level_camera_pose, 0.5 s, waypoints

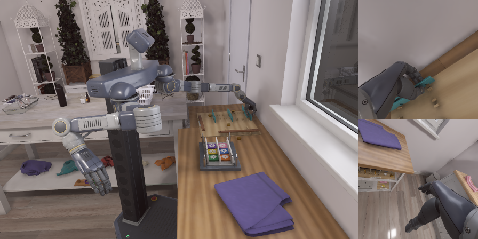R -328 552 727, 0 100 0, 79 0 -61, 96, tips 15 -12 123, 21 106 124, 4 106 125, -13 107 122, -28 104 102. L 489 711 1675, 0 100 0, -100 0 0, 12, tips 15 -33 125, 24 -60 126, 6 -60 125, -10 -40 66, -21 -39 59. Base. Camera 755, -2 40 92, 100 5 0
R418638432500600500579500439096t500500500i500500500m500500500r500500500l500500500 L622678669500600500400500500012t500500500i500500500m500500500r500500500l500500500 B500500500

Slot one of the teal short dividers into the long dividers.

L622678671500600500400500500012t500500499i500501499
